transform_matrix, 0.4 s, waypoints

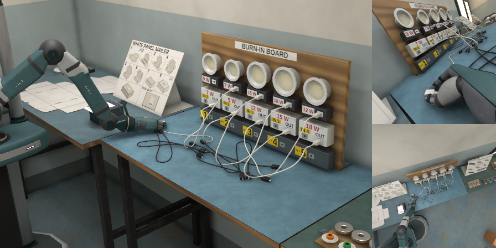R 340 617 10, -18 92 -36, 98 20 0, 4, tips 17 34 124, 16 60 126, 7 44 65. Base. Camera 1833 -669 802, -67 64 -38, 71 71 -5
matrix: -0.069 0.980 -0.184 0.340 0.351 0.197 0.915 0.617 0.934 -0.002 -0.358 0.010; gripper: 0.004; thumb: 0.017 0.034 0.124; index: 0.016 0.060 0.126; middle: 0.007 0.044 0.065
base: 0.000 0.000 0.000

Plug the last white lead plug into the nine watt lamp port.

matrix: -0.072 0.980 -0.185 0.339 0.350 0.198 0.916 0.611 0.934 0.001 -0.357 0.027; gripper: 0.000; thumb: 0.018 0.052 0.118; index: 0.019 0.042 0.119; middle: 0.007 0.045 0.064
